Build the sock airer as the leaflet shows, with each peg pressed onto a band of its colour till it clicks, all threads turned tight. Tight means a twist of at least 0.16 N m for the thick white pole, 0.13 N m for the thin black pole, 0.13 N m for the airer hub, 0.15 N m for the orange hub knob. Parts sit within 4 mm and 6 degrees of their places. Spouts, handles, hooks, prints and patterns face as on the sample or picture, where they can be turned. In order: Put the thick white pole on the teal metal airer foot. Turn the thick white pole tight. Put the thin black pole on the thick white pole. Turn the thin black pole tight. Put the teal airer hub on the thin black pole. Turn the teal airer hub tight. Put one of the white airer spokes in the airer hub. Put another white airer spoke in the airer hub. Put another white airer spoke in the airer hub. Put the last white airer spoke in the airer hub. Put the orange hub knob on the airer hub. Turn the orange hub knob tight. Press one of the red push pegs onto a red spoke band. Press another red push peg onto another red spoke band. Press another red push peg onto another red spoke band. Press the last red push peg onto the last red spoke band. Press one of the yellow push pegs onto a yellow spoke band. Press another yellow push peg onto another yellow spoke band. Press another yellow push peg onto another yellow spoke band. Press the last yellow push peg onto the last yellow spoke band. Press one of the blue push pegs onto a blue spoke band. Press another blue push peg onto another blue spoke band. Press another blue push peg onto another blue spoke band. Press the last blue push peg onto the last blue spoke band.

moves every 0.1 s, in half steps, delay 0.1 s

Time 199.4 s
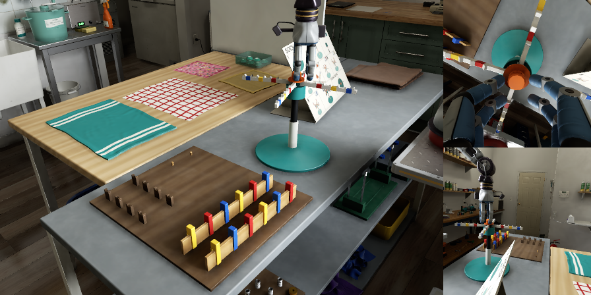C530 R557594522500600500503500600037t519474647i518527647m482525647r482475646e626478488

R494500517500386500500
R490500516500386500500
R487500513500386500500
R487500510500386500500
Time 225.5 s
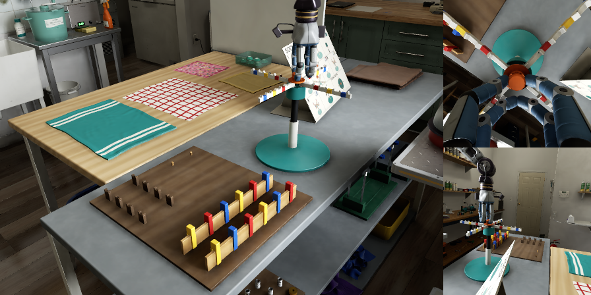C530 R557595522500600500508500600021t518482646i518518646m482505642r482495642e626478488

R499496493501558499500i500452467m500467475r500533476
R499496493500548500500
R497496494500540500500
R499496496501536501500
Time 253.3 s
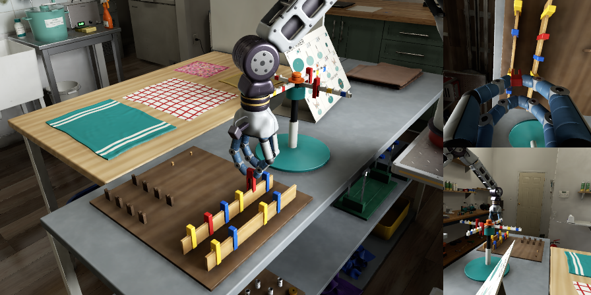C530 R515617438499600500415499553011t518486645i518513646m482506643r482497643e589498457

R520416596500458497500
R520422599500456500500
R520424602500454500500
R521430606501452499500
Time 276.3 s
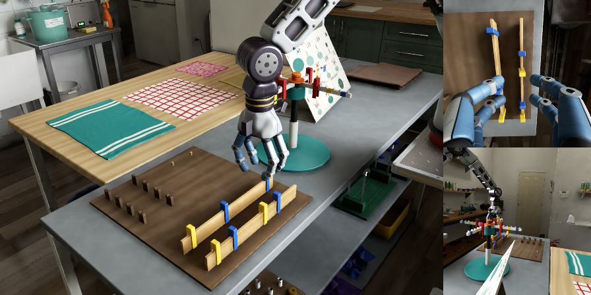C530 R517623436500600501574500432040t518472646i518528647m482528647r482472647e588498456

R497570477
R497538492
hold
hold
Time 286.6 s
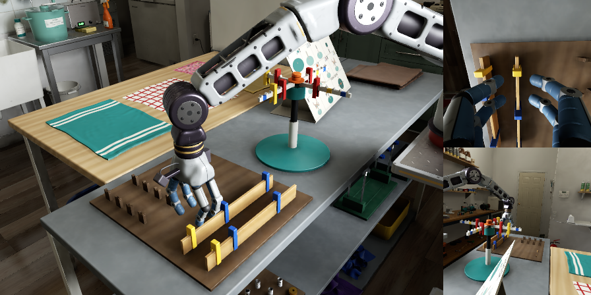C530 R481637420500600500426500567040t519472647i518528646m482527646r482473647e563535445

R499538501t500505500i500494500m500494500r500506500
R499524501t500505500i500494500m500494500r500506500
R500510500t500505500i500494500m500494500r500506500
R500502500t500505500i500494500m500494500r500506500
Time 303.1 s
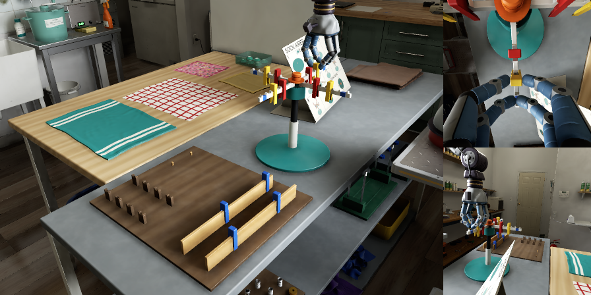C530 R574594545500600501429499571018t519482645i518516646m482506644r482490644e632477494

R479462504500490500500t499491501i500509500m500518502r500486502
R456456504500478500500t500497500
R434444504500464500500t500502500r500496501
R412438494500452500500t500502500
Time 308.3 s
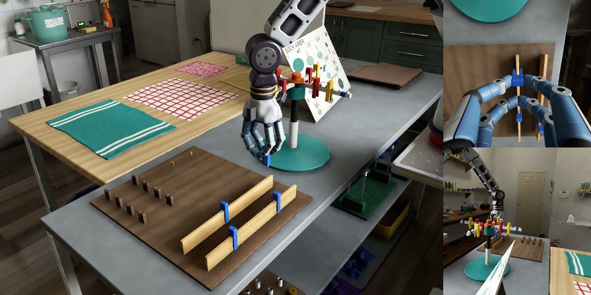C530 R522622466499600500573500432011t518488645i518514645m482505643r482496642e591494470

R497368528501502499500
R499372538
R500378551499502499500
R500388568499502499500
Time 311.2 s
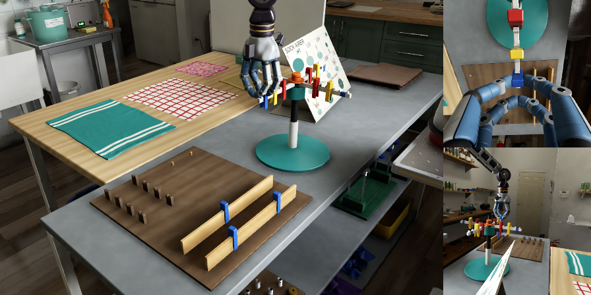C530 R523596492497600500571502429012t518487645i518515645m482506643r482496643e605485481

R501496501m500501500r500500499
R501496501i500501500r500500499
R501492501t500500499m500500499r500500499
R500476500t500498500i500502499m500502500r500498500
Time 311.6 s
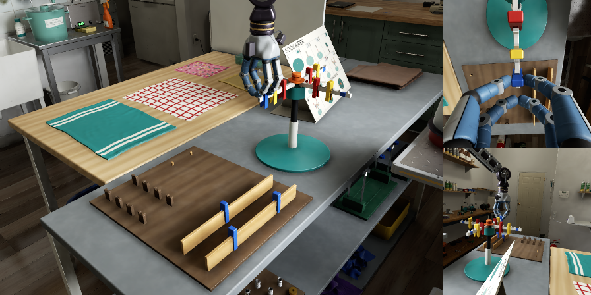C530 R523595493497600500571502429016t518485646i518517646m482508643r482494643e605485481

R500460497t500493500i500507499m500509501r500490501
R503454483t500488501i500511500m500515503r500484503
R503458466i500510501m500516503r500483503
R506486438i500506501m500512502r500487502
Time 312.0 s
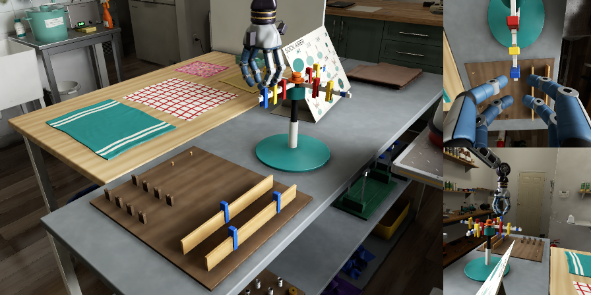C530 R523587490497600500571502429033t518476646i518525646m482518645r482483645e609484480

R504518414500498497500i500502501
R507550400m500504500
R506570398r500498500
R507582400499498499500
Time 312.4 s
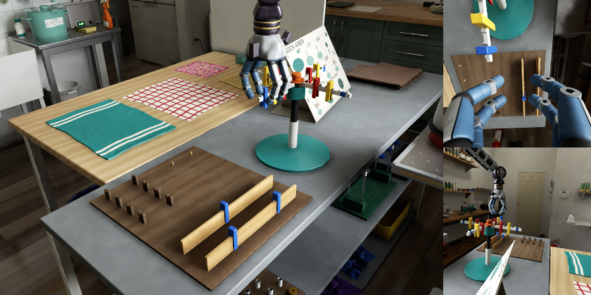C530 R524593472498600500572501430040t518472646i518528647m482527646r482473646e608483474

R507588405
R506594412499498499500
R506600421500498497500
R504606431501498499500
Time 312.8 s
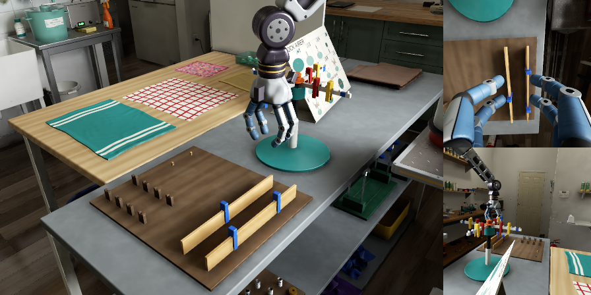C530 R525612453499600500573500431040t518472646i518528647m482528646r482472646e600489466

R503604443500498500500
R503590463
R501570482
R501538493
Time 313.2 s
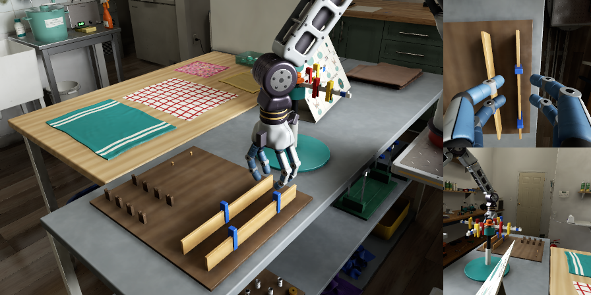C530 R526632443500600500573500432040t518472646i518528647m482528646r482472646e588498458

hold
hold
R499500501500498500500
hold
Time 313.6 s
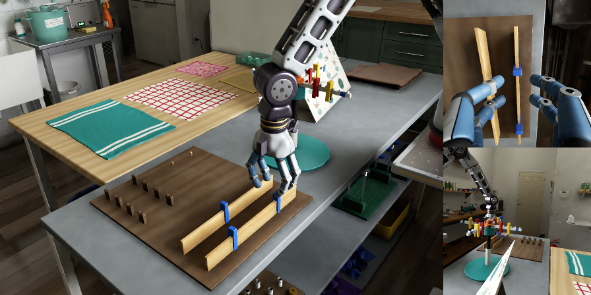C530 R526635442500600500573500432040t518472646i518528647m482528646r482472646e585501457

hold
R501508501t500501500i500497499m500499500r500501500
R501520501t500505500i500494499m500495500r500505500
R501530499
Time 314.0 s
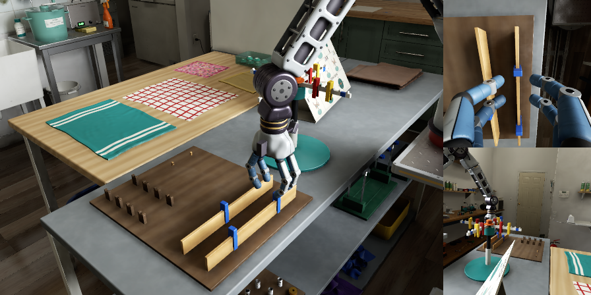C530 R526636442500600500574500433038t518473646i518527647m482528646r482473646e585501457

R501534499t500505500i500496500m500495500r500504500
R500532500t500505500i500496500m500496500r500504500
R501526501t500505500i500496500m500496500r500504500
R500516500t500505500i500496500m500496500r500504500
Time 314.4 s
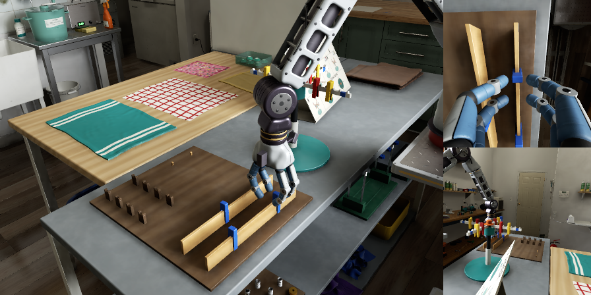C530 R526643442500600500574500433026t518480646i518521646m482522646r482478646e581505456

Rt500505500i500496500m500496500r500504500
R500502500t500505500i500496500m500496500r500504500
R500502500t500505500i500496500m500496500r500504500
Rt500499500i500501500m500496500r500504500
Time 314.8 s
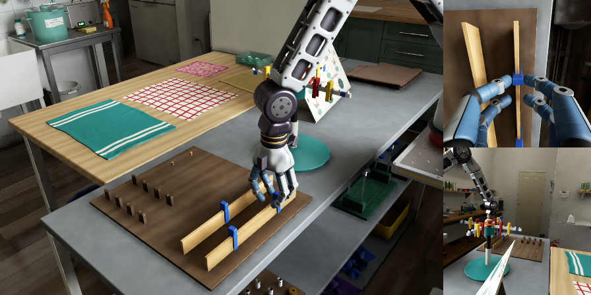C530 R526645442500600500574500433016t518485647i518517646m482517646r482483646e580506455

R500502500t500499500i500501500m500496500r500504500
R500504500m500496500r500504500
R500500500m500496500r500504500
R500482500t500514494i500481492m500483492r500517492
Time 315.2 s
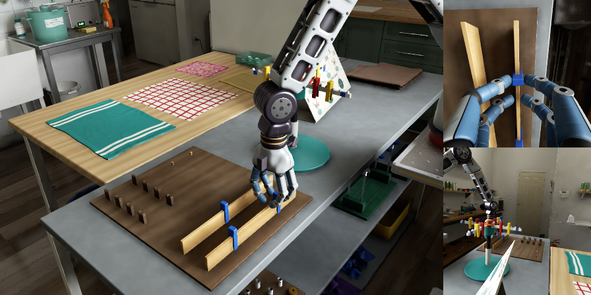C530 R526645442500600500574500433018t518485647i518518647m482513646r482487646e580506455

R500458500t500526487i500464481m500467480r500533480
R500430500499504501500t500534479i500455469m500460469r500540469
R499408504500510500500m500464472r500536472
R499388516500520500500
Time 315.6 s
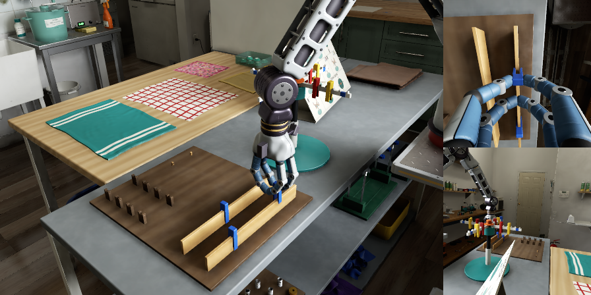C530 R526634442499600499573500431011t518488646i518515645m482505643r482495643e585501456

R499378530500528500500i500456470m500465473r500535473
R499376547500534500500t500531480
R497382562501536499500
R494390576501540499500
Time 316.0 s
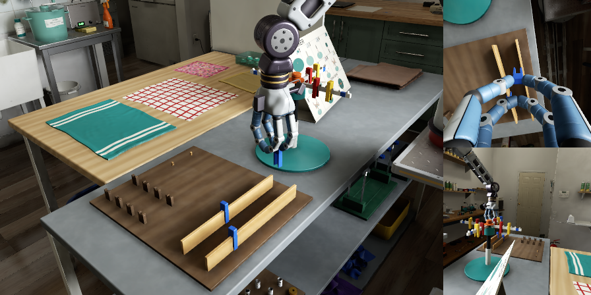C530 R526606452499600500554500416011t518488645i518515645m482505643r482495643e601488465

R496398586500542500500
R494408596499544499500
R493414603500544500500
R493422609501546499500
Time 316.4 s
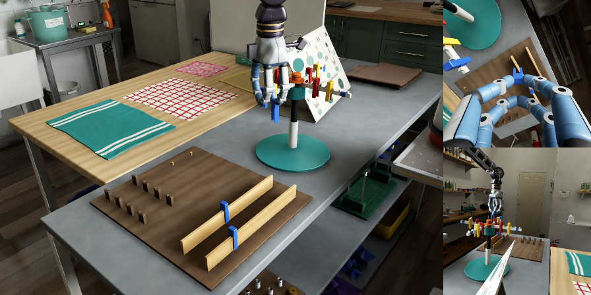C530 R525588469499600499528500404011t518488645i518515645m482505643r482495643e609483471

R494428613501548499500
R491438619501548499500
R494444622501548499500
R494454624500546500500
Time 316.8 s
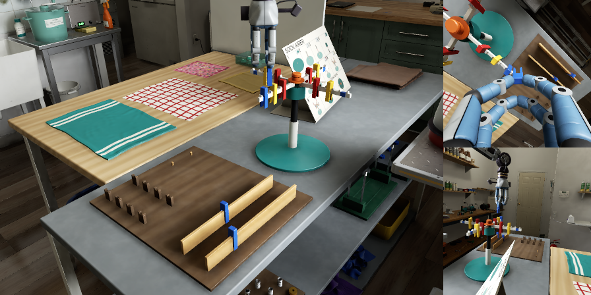C530 R524573493499600500494500400011t518488645i518515645m482505643r482495643e613482479

R493462629501546501500
R493472632503546500500
R493480632501544499500
R491494633500540500500
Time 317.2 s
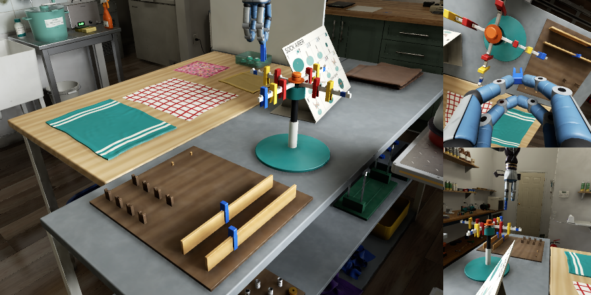C530 R523566520499600500461500408011t518488645i518515645m482505643r482495643e611483488

R491512630500538500500
R494540619503534500500
R496562600503530500500
R497570565503524500500
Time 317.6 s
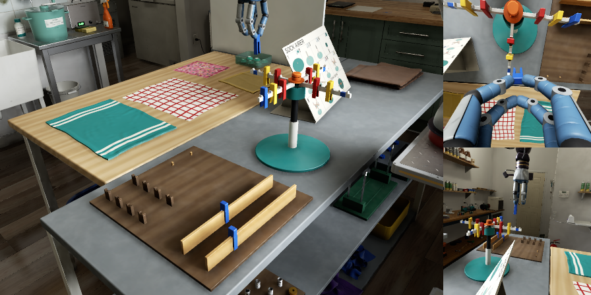C530 R522571546499600500438500422011t518488645i518515645m482505643r482495643e604489501

R497564531500516500500
R499538507500508500500
hold
hold
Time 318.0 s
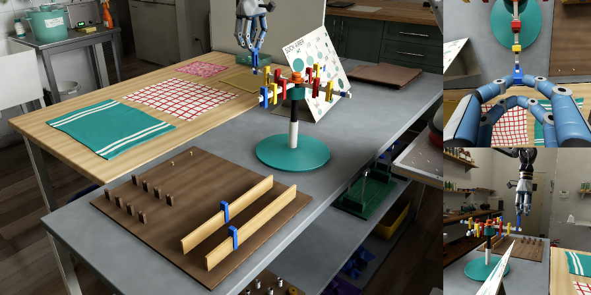C530 R521581553500600500430500428011t518488645i518515645m482505643r482495643e600494506

hold
R503516497
R506532497503498500500
R504542499
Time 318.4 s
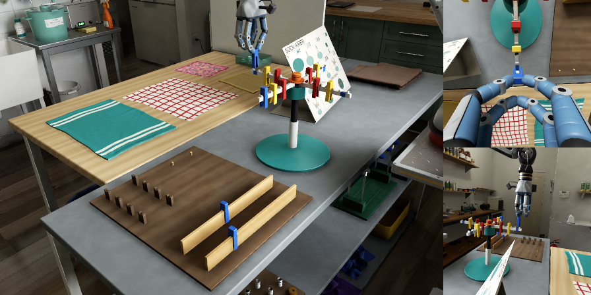C530 R522583553500600501430500428011t518488645i518515645m482505643r482495643e600494506

R501544499
R500540500
R500532500
R500528500
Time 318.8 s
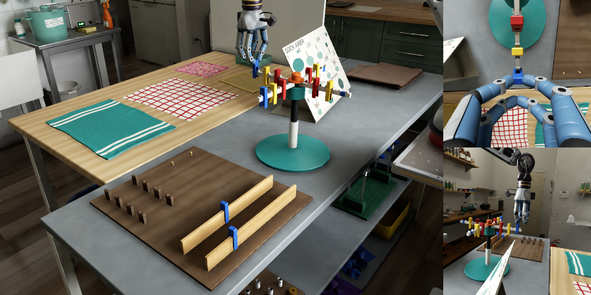C530 R522591552500600502431501428011t518489645i518515645m482505643r482495643e598495507

R500530500
R500524500
R500522500
hold
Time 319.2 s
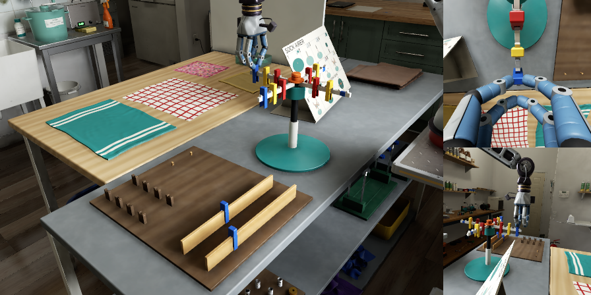C530 R522595553499600502431501428011t518489645i518515645m482505643r482495643e597496508

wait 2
R500514500t500524487i500464480m500471481r500528481
R500510500t500509496i500486495m500489495r500511495
R500508500t500499500i500499500m500500501r500501500
R500506500i500500501m500500499r500499500
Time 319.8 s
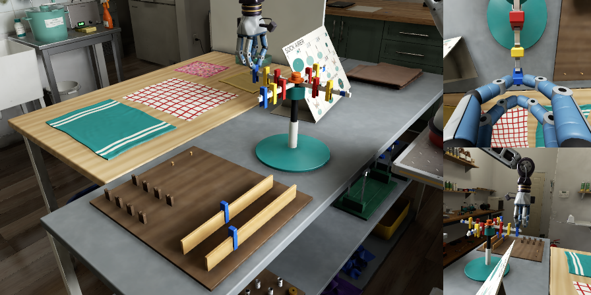C530 R522595552500600501431501428013t518488645i518516645m482505644r482495644e597496508

R500504500i500501500m500500499
R500494500t500500499m500500499r500500499
R500478500t500498500i500502500m500502500r500498500
R499460496500502500500t500492500i500506500m500509501r500491501
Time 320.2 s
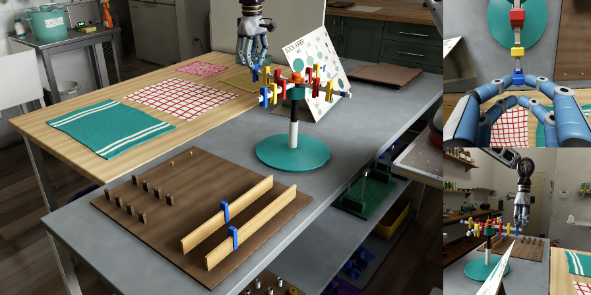C530 R522594552500600501431501428017t518486645i518518646m482507644r482493644e597496508

R494446475500508500500t500487501i500511500m500516502r500485502
R490442448500516500500t500488501i500511500m500517502r500483502
R485452414500526500500t500494501i500506501m500513502
R478468387500532500500r500493501
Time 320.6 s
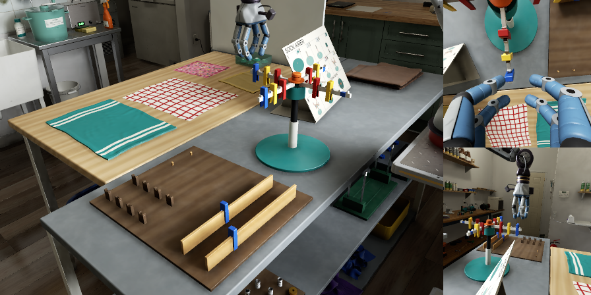C530 R521583545500600502425501434040t518473646i518529646m482523646r482478646e600493504

R475484370500536500500i500499501r500496501
R476494368500540500500i500498500
R475506370497544500500t500499500m500501500
R475512370497546500500
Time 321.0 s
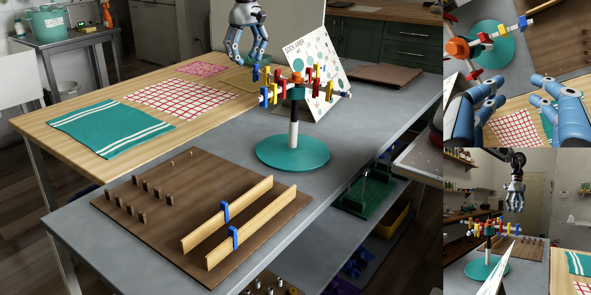C530 R515581518500600502410501457040t518473647i518528647m482527647r482473647e601489492

R475520370499548501500
R476526371499548501500
R476536374499550499500
R475542376499550499500
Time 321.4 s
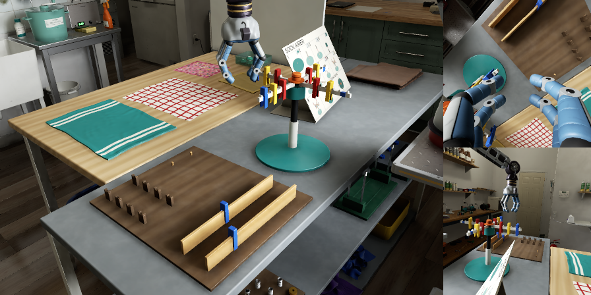C530 R510585491500600501401500490041t518472647i518528647m482528647r482472647e598489482

R476550377499550501500
R479558383499548501500
R479568388499548501500
R479578394500546500500
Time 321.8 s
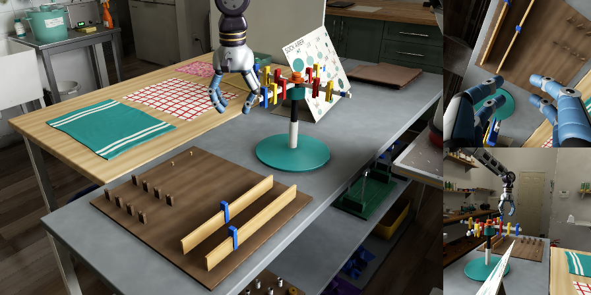C530 R504596466500600501403500525041t518472647i518528647m482528647r482472647e591494471

R482588402500544500500
R483600415499542501500
R487610434499538501500
R490614453499534501500
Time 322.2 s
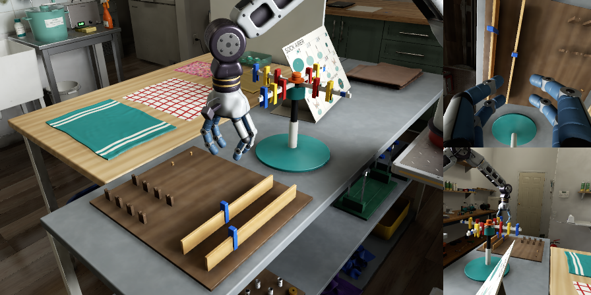C530 R500616446500600501416500554041t518472647i518528647m482528647r482472647e581503461

R494600472499526501500
R499574487499516501500
R500540497500508500500
R500514500
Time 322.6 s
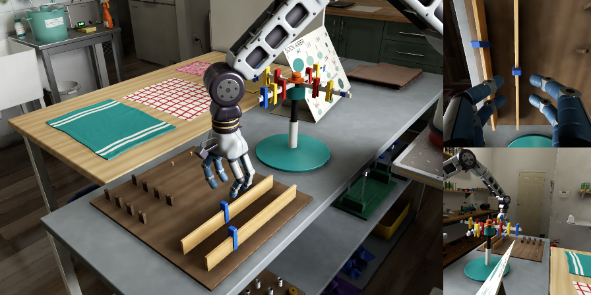C530 R499635441500600500426500567041t518472647i518528647m482528647r482472647e572515456

hold
hold
R499510501t500502500i500498500m500498500r500502500
R499520501t500505500i500495500m500495500r500505500
R500530500i500495500r500505500
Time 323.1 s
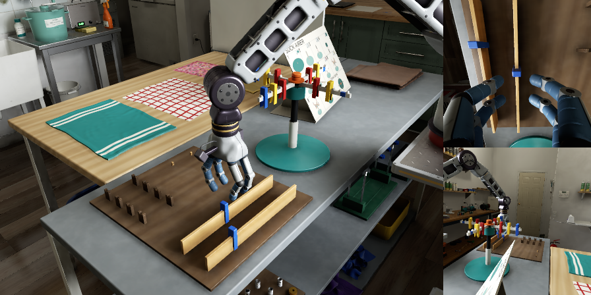C530 R499636441500600500426500568040t518472647i518528647m482528647r482473647e572515456

R500534500t500505500i500495500m500495500r500505500
R500534500500500503500t500505500i500495500m500495500r500505500
R501526501t500505500i500495500m500495500r500505500
R500514500t500505500i500495500m500495500r500505500
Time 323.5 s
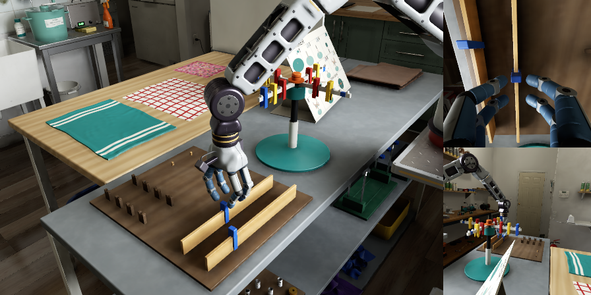C530 R499643441500600500426499568027t518479647i518522647m482522647r482479647e569519455

Rt500505500i500495500m500495500r500505500
R500502500t500505500i500495500m500495500r500505500
R500502500t500505500i500495500m500495500r500505500
R500504500t500499500i500499500m500495500r500505500
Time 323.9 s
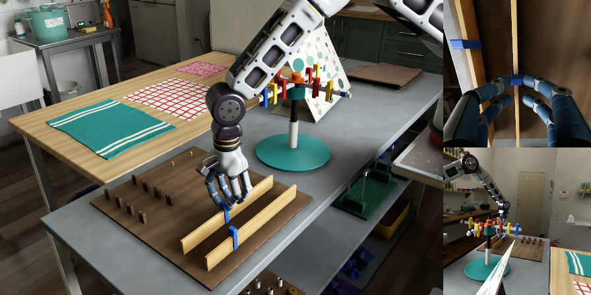C530 R499645441499600500426499567016t518485647i518516647m482515647r482485647e569519455

Rt500506498i500490497m500492497r500508497
R500504500t500520490i500472485m500475486r500525486
R500500500t500532481i500459472m500463473r500537473
R500484500t500533479i500456468m500465473r500535473
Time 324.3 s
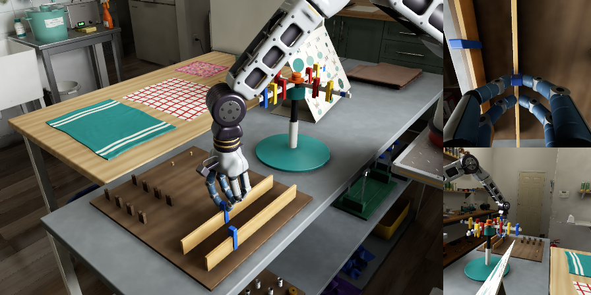C530 R499645441499600500426499567012t518486646i518514646m482505643r482495643e569520455

R500462500t500533479i500456468
R501436501500504500500i500455468r500535474
R508418506500510500500m500466474
R527404518500522500500
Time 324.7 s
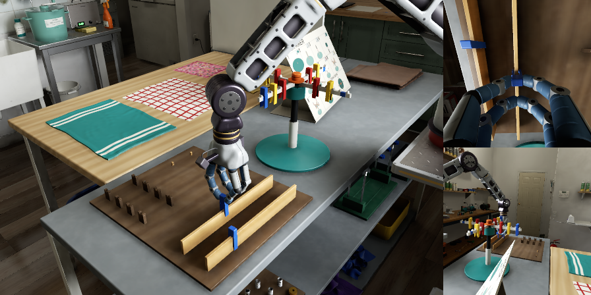C530 R499638441499600500427499568011t518487645i518514646m482505642r482495642e572516456

R548402531500534500500
R569408544500542497500
R581418550500548497500
R589430555500552497500
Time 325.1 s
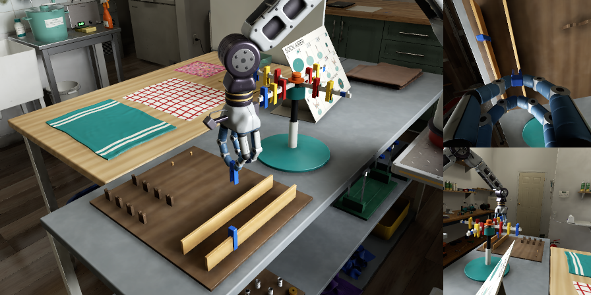C530 R509618447499600500444499583011t518487645i518514646m482505642r482496642e585500461

R595436558501554499500
R596442560501556499500
R598444561499558499500
R599450562499558499500
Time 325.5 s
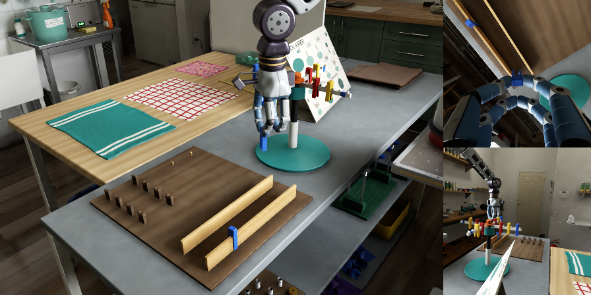C530 R528604459499600500480499598011t518487645i518514646m482505642r482496642e604486468

R600452564500558497500
R600456564501558496500
R600458564500556497500
R600460564501554499500
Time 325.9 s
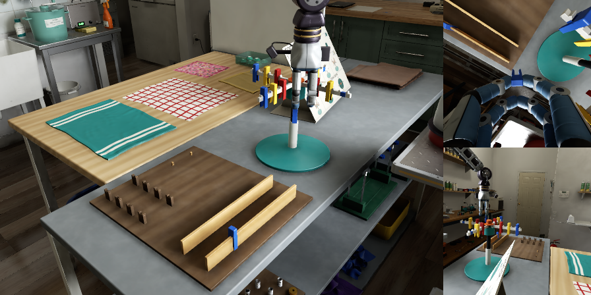C530 R550594472500600499522501598011t518487645i518514646m482505642r482496642e627477474

R602460565501550499500
R600464564500546497500
R596466560500540497500
R578474550501530499500
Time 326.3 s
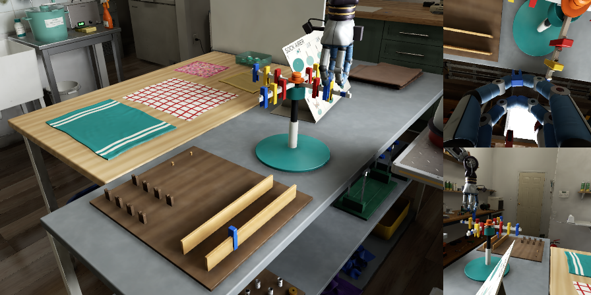C530 R571586485500600499556501583011t518487645i518514646m482505642r482496642e651473475

R558480538501518499500
R530492521501508499500
R510496507
hold
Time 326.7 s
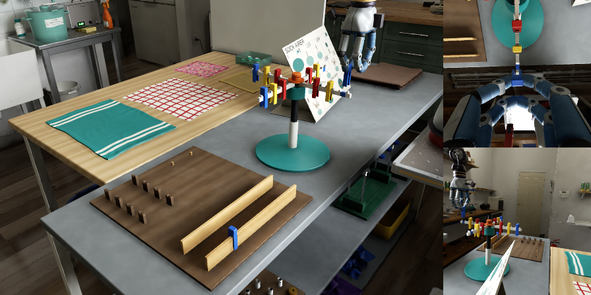C530 R584582493499600499569501573011t518487645i518514646m482505642r482496642e664473472

R500500500501500499500
hold
hold
R494514503501502499500
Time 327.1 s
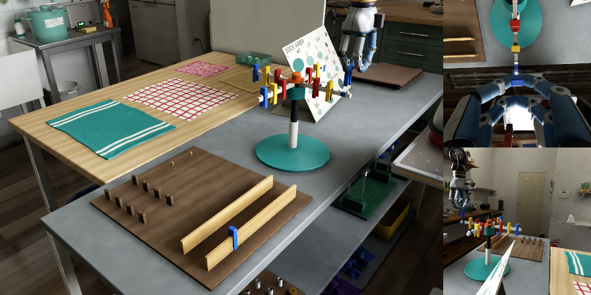C530 R584582493500600500569500573011t518487645i518514646m482505642r482496642e664473472

R490530504503504497500
R490542504
R496544501
R499538501
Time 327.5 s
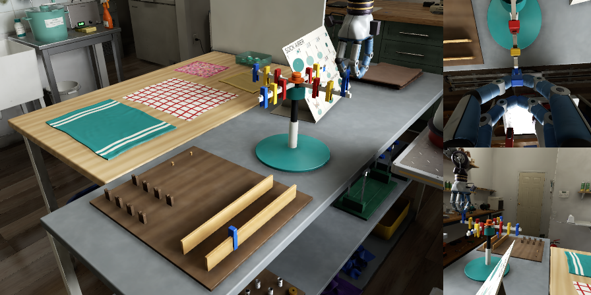C530 R583587493502600501570498571011t518487645i518514646m482505642r482496642e658473473

R500530500
R500526500t501532481i499455467
R500526500
R503524500
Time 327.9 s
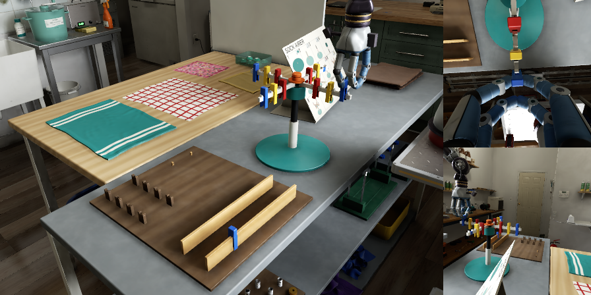C530 R583593494501600501570498571011t518487645i518514646m482505642r482496642e654473475

R501522499
hold
R499510501
hold
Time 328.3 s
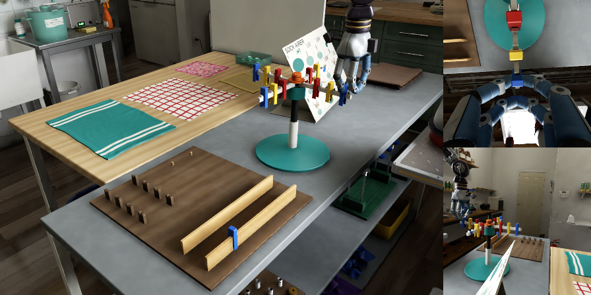C530 R583596493501600501570498571011t518487645i518514646m482505642r482496642e652473475

hold
R499512501
R499514501
R499514501
R499516501
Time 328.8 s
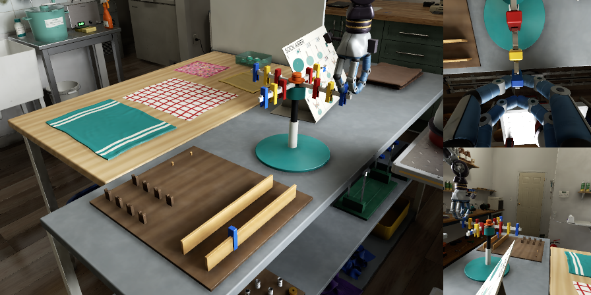C530 R583596493501600501570499571011t518487645i518514646m482505642r482496642e652473475

hold
hold
hold
hold
